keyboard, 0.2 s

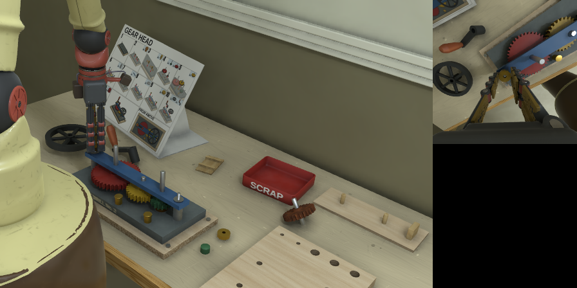R -257 696 1229, 0 100 -1, 34 0 -94, 30. Base. Camera 823, 4 48 87, 100 -8 0

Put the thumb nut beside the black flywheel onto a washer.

> d1 r1 x8
